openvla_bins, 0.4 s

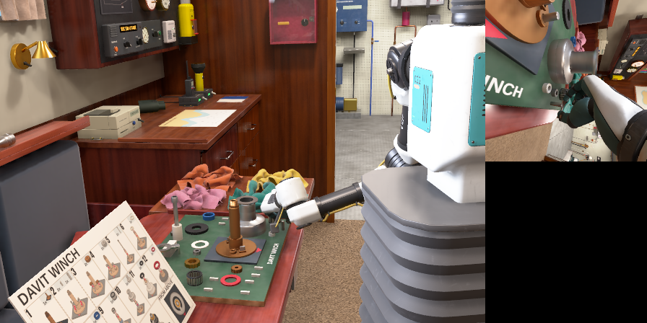R 121 176 1578, 42 51 75, -81 -17 56, 13, tips 15 27 124, 15 67 126, 6 44 74, -9 40 66, -21 39 60. Base. Camera 677, -4 -96 -28

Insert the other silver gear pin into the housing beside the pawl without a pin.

128 133 129 128 128 128 34 128 128 128 128 128 128 128 128 128 128 128 128 128 128 128 128 128 128
